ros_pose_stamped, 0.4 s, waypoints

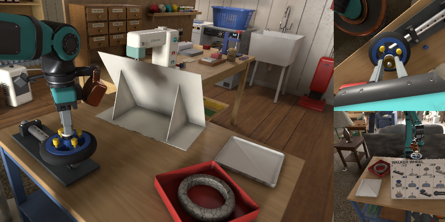R 382 247 145, -1 0 -100, -2 100 0, 30. Camera 337 -352 488, 45 77 -45, 88 -47 7
pose: {position: {x: 0.3824, y: 0.2473, z: 0.1454}, orientation: {x: 0.011, y: -1.000, z: 0.000, w: 0.004}}
gripper: {position: 0.0301}

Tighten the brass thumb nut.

pose: {position: {x: 0.3832, y: 0.2474, z: 0.1455}, orientation: {x: -0.472, y: -0.881, z: 0.003, w: -0.001}}
gripper: {position: 0.0000}
